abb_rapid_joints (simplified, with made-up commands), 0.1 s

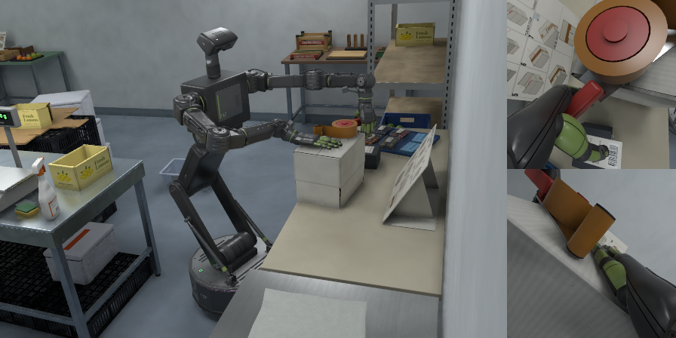R joints 79 22 -94 101 14 -61 83, 571 43 975, 43 16 -89, 84 29 46, 30, tips 56 104 75, 27 144 97, 4 154 101, -18 145 97, -40 124 84. L joints 89 31 -76 40 90 -91 -20, 598 296 1012, -45 12 -89, -74 51 44, 72, tips 15 -3 124, 21 -90 125, 4 -90 126, -13 -90 122, -28 -92 108. Torso joints 436. Base. Camera 1670 -1548 1845, -62 66 -42, 75 65 -9
T_ROB_R: MoveAbsJ [78.9,21.7,-94.0,101.2,14.3,-61.1,83.0], v10, fine, tool0;
T_ROB_R: g_MoveTo 30.0;
T_ROB_R: Set_thumb [55.5,103.9,74.5];
T_ROB_R: Set_index [26.6,143.7,96.9];
T_ROB_R: Set_middle [4.3,154.0,101.4];
T_ROB_R: Set_ring [-17.7,145.4,97.4];
T_ROB_R: Set_little [-39.8,123.7,84.3];
T_ROB_L: MoveAbsJ [88.7,30.5,-75.6,40.4,89.9,-90.9,-20.5], v10, fine, tool0;
T_ROB_L: g_MoveTo 72.3;
T_ROB_L: Set_thumb [14.7,-3.1,124.1];
T_ROB_L: Set_index [21.4,-90.3,125.0];
T_ROB_L: Set_middle [4.4,-90.4,125.6];
T_ROB_L: Set_ring [-12.6,-90.3,121.9];
T_ROB_L: Set_little [-27.9,-92.4,108.1];
Set_torso [436.5];
Set_base [0.0,0.0,0.0];

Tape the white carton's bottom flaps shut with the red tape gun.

T_ROB_R: MoveAbsJ [78.8,21.4,-94.6,100.2,16.0,-60.3,82.0], v80, fine, tool0;
T_ROB_R: g_MoveTo 27.8;
T_ROB_R: Set_thumb [55.9,103.3,75.3];
T_ROB_R: Set_index [28.1,141.2,99.3];
T_ROB_R: Set_middle [4.5,150.8,104.5];
T_ROB_R: Set_ring [-16.8,142.2,101.3];
T_ROB_R: Set_little [-39.7,123.1,84.8];
T_ROB_L: MoveAbsJ [88.6,30.4,-75.6,40.1,89.9,-90.8,-20.7], v20, fine, tool0;
T_ROB_L: g_MoveTo 59.6;
T_ROB_L: Set_thumb [14.8,-2.9,123.9];
T_ROB_L: Set_index [22.9,-75.2,125.5];
T_ROB_L: Set_middle [3.4,-75.3,125.0];
T_ROB_L: Set_ring [-14.2,-73.6,121.5];
T_ROB_L: Set_little [-31.1,-76.8,112.1];
